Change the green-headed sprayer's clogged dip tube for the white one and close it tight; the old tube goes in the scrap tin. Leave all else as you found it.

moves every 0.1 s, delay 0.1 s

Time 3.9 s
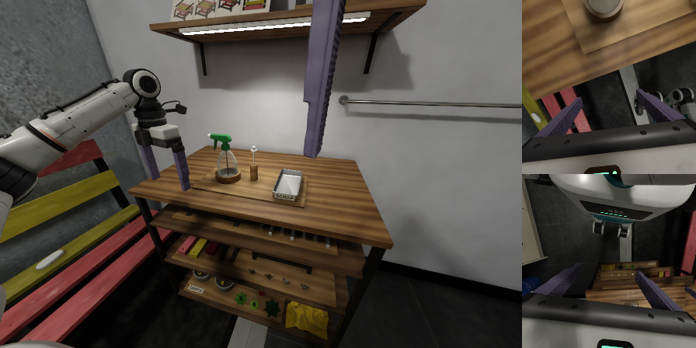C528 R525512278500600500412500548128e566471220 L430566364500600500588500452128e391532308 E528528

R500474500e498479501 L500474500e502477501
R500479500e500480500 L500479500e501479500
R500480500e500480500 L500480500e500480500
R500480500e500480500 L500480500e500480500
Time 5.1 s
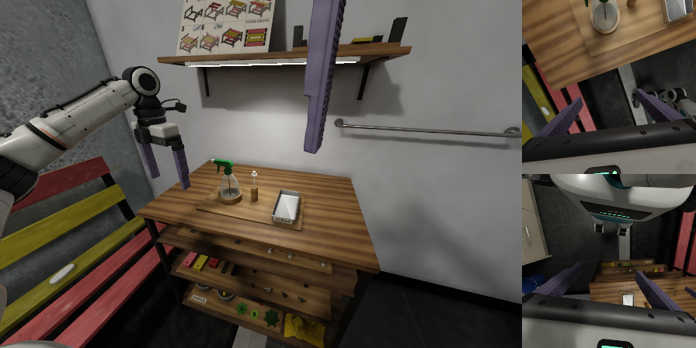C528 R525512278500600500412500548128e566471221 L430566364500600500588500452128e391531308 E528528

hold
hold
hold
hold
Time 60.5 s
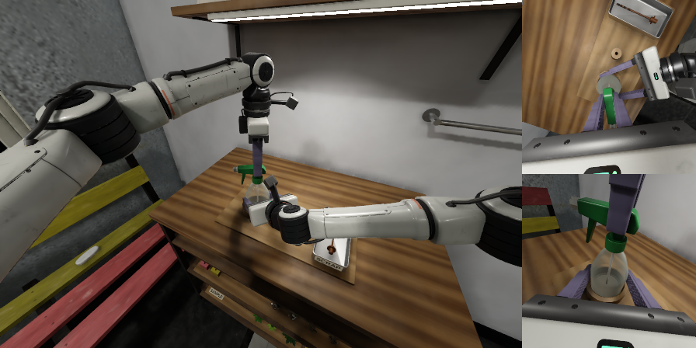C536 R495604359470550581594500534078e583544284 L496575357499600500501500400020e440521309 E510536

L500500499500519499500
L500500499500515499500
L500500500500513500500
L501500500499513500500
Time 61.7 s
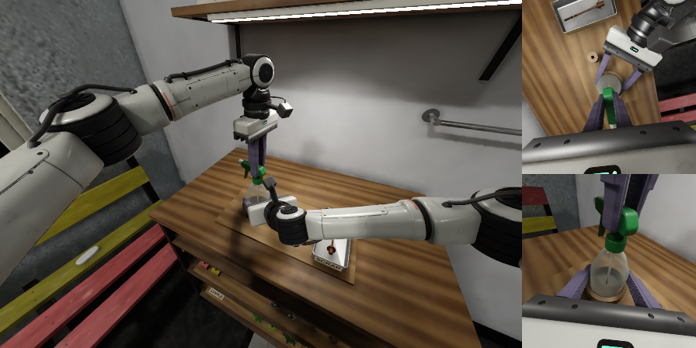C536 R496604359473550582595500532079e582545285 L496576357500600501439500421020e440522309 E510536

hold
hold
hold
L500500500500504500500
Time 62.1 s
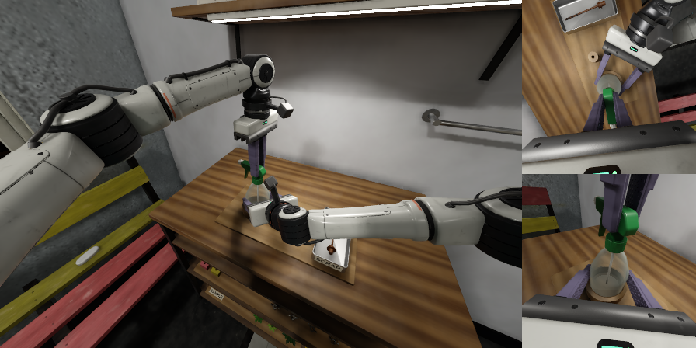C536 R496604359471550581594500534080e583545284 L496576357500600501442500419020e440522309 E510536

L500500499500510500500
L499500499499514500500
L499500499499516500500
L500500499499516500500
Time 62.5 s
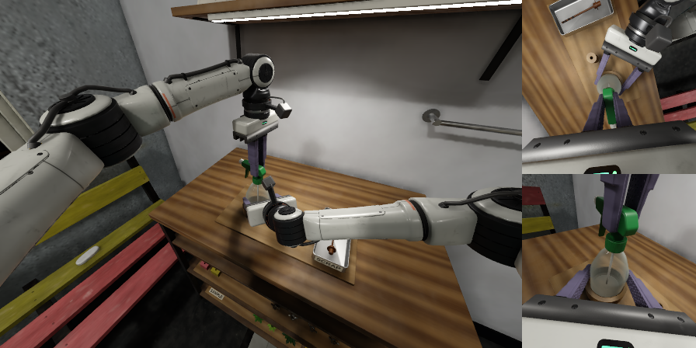C536 R496604359475550583596499529080e581545285 L496576357500600501436501424020e440523309 E510536

L500500498500515500500
L500500498
hold
L500500499499506500500
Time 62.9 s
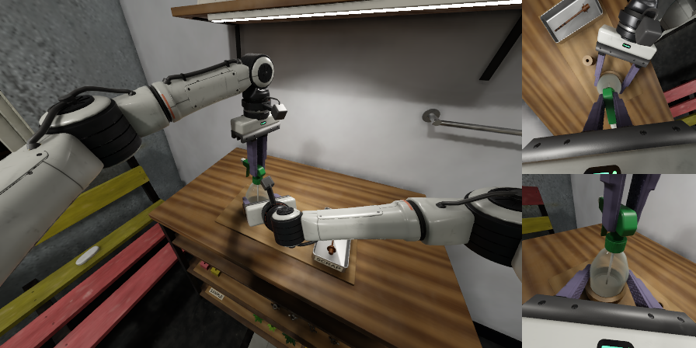C536 R496604359476550583596499528080e581545285 L496576357500600501427501432020e440523309 E510536

hold
R500500500500500500500
hold
hold
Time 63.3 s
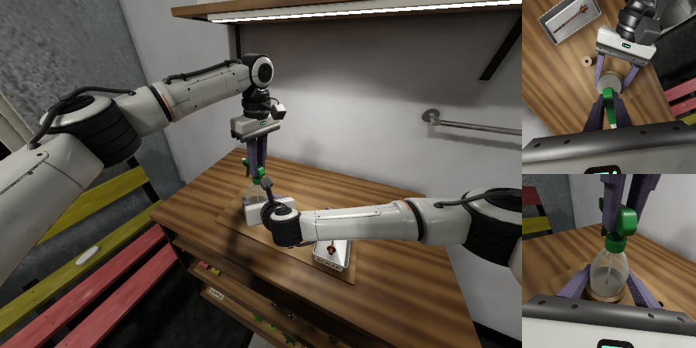C536 R496604359478551583597500526080e580546285 L496576357500600501425501434020e440523309 E510536

hold
R500500500500500500500
hold
hold
hold
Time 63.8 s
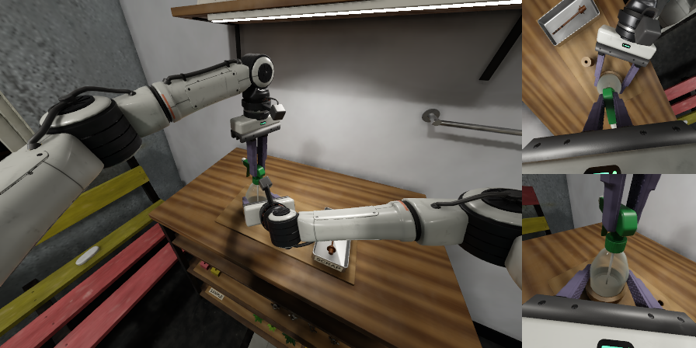C536 R496604359479551584597500525080e579546285 L496576357500600501424501435020e440523309 E510536

R500500500500499500519 L500500499499501500540
hold
hold
hold
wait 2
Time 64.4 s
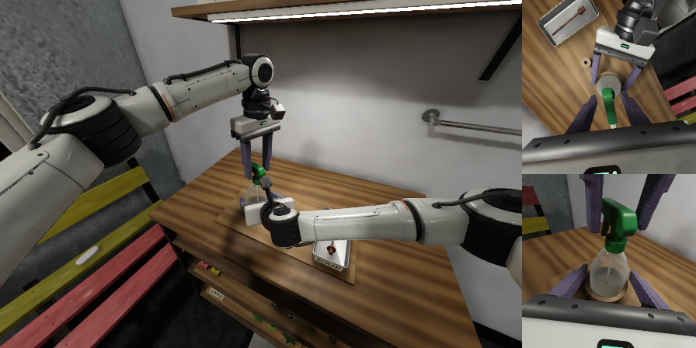C536 R496604359478551584597500525099e580546285 L496576357500600500423500436060e440523309 E510536

hold
hold
R501498498500500500495 L500496501500500500460
R503496494 L500491501500500500460
R504493488 L500483500500500500460
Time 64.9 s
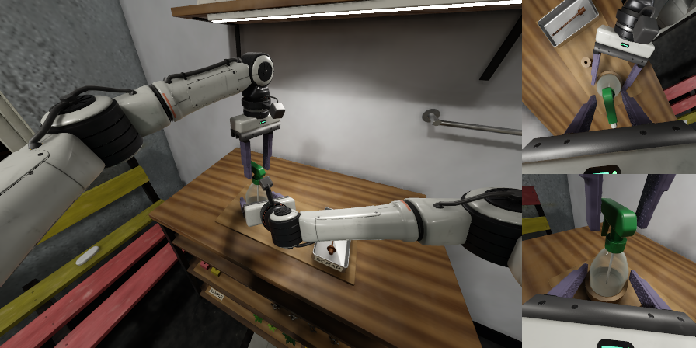C536 R496603359478551583597499526099e580546285 L496575357500600500423500436060e440523309 E510536

R505489483500500500495 L499477499
R507485477 L496473498500500500460
R508483473500500500495e513488496 L489472495500500500472
R508479472e512484496 L475478490
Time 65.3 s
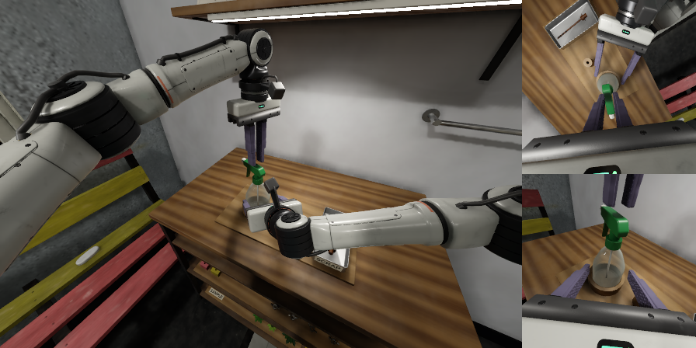C536 R499598350478550583597500526086e584544284 L495564356500600500423500436020e441518308 E510536

R507475473500500500495e511483496 L463486485e457490495
R505474476 L461490485e456489492
R505476480500500500495 L467492486e463489490
R504482487 L478495490e476491492
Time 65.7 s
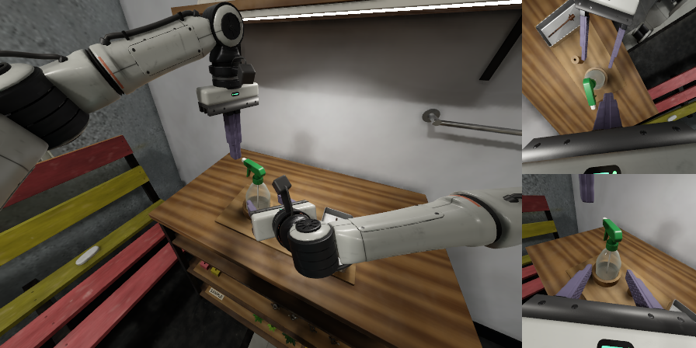C536 R502587339477550583596500526076e590537282 L480558351500600501423501436000e426514306 E510536

R503490492500500499495 L487498495e487493494
R501496496 L494499498
R500498500500501500495
L500500500
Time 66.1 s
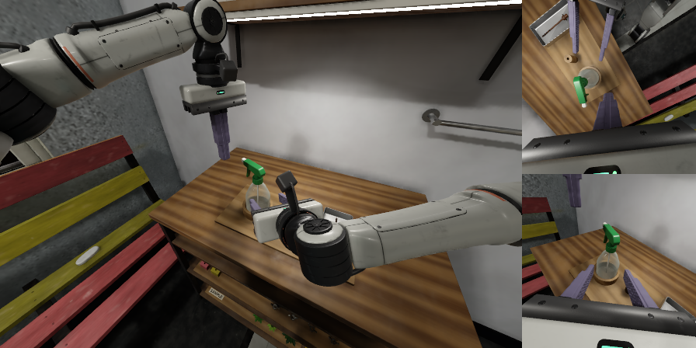C536 R503583335478550584596499526066e591533281 L475557349500600500423500436000e418511303 E510536

R500501500500500500495
hold
R500500500500500500495
hold
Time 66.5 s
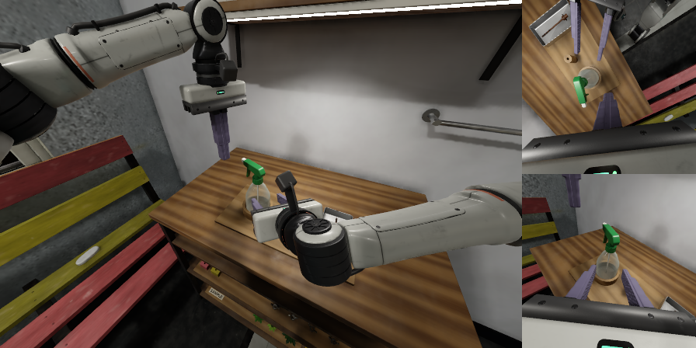C536 R503583335478550584597499526056e591533281 L475557349500600500423500436000e419511303 E510536

R500500500500500500495
hold
R500500500500500500495
hold
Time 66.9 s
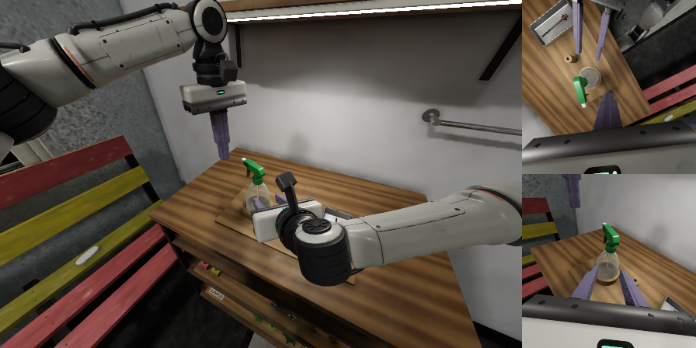C536 R503583335478550584597499526046e591533281 L475557349500600500423500436000e419511303 E510536

R500500500500500500495
hold
R500500500500500500495
hold
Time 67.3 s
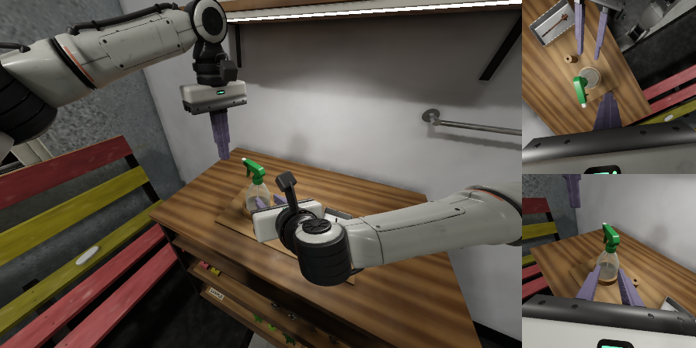C536 R503583335478550584597499526036e591533281 L475557349500600500423500436000e419511303 E510536

R500500500500500500495
hold
R500500500500500500495
hold
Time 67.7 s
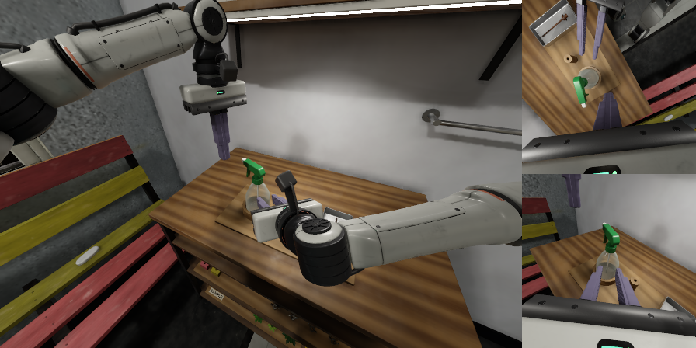C536 R503583335478550584597499526026e591533281 L475557349500600500423500436000e419511303 E510536

R500500500500500500495
hold
R500500500500500500495
hold
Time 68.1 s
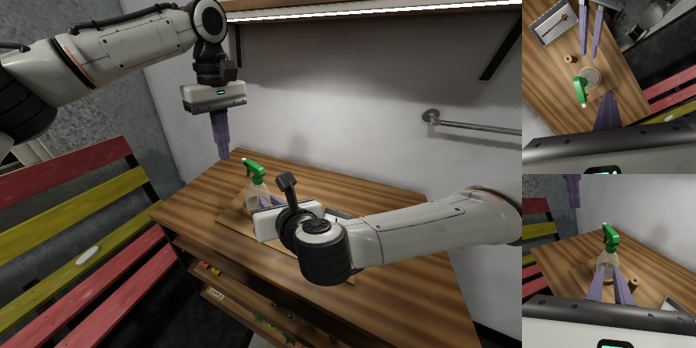C536 R503583335478550584597499526016e591533281 L475557349500600500423500436000e419511303 E510536

R500500500500500500495
hold
R500500500500500500497
hold
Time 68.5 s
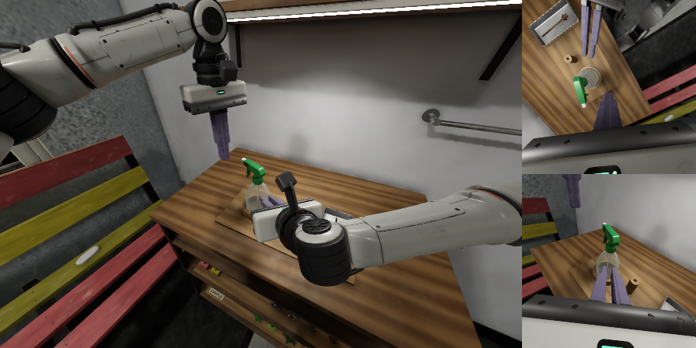C536 R503583335478550584597499526006e591533281 L475557349500600500423500436000e419511303 E510536

R500500500500500500540 L500500500500500500540
R500500500500500500540 L500500500500500500540
R500500500500500500540 L500500500500500500540
R500500500500500500540 L500500500500500500540
R500500500500500500540 L500500500500500500540
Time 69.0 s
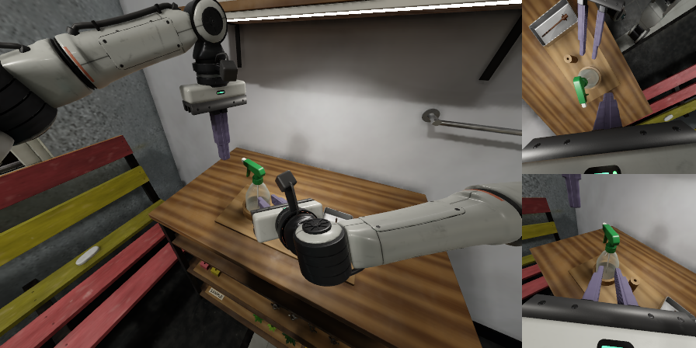C536 R503583335478550584597499526038e591533281 L475557349500600500423500436004e419511303 E510536

R500500500500500500540 L500500500500500500540
R500500500500500500540 L500500500500500500540
R500500500500500500524 L500500500500500500525
hold
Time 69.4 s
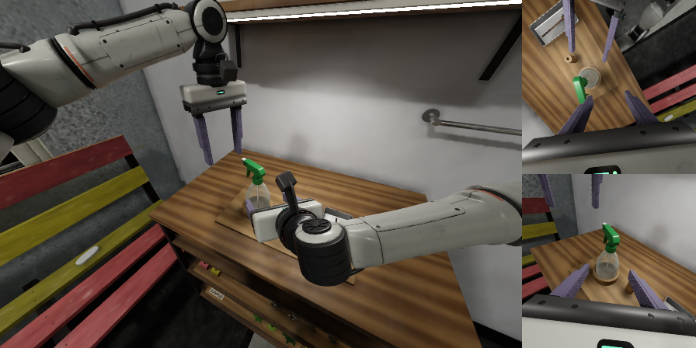C536 R503583335478550584597499526099e591533281 L475557349500600500423500436080e419511303 E510536

hold
hold
hold
hold
